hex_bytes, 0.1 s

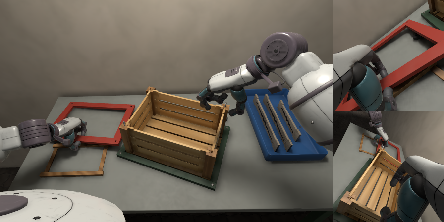R 152 483 478, 0 100 0, -92 0 38, 35, tips 23 20 140, 23 97 142, 9 54 93. L -405 740 570, 4 100 9, -17 10 -98, 12, tips 25 -35 132, 26 -81 137, 9 -54 81. Base. Camera 764, -2 71 71, 100 3 0

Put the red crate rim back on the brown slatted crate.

800800800800800800B338008008008008008008008008007F27EF7AA8207ED803FFF8008008008008008008007F37F8800800800
